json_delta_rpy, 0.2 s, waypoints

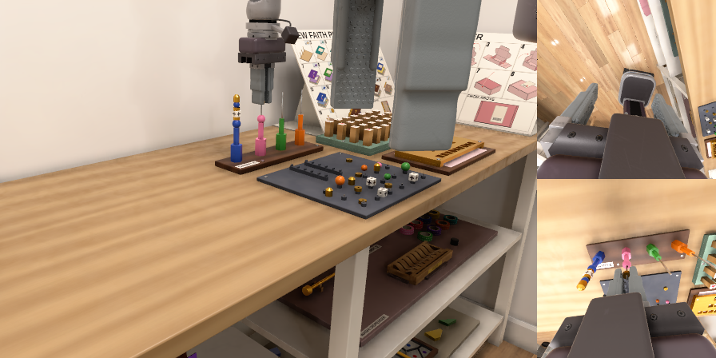R 434 -543 130, 0 0 -100, -77 -64 0, 13. L 470 198 254, 0 0 -100, 0 -100 0, 94. Base. Camera 576 457 303, -15 -93 -33, -99 15 3

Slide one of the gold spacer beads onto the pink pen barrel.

{"right": {"position": {"x": 0.1, "y": -0.7, "z": -19.5}, "rotation": {"roll": -0.1, "pitch": -0.1, "yaw": 0.0}, "grip": 0.10}, "left": {"position": {"x": 0.4, "y": -0.6, "z": -0.1}}, "base": {"forward": 0.0, "left": 0.1, "turn_left": 0.0}}
